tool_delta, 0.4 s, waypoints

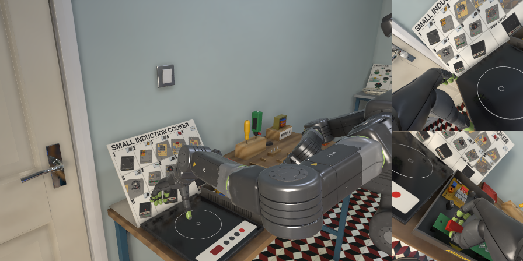R 252 551 888, 0 100 0, -74 0 68, 16, tips 15 30 124, 24 61 126, 6 62 126, -10 42 56, -22 41 51. L -71 493 749, 0 100 0, 70 0 -71, 96, tips 15 12 123, 21 -106 124, 4 -106 125, -13 -107 122, -28 -104 102. Base. Camera 627, -1 32 95, 100 2 0

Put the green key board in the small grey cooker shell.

R500500503500500500485t502526490i498486495m500487495r500500500l501500501 L500500500 B500500500
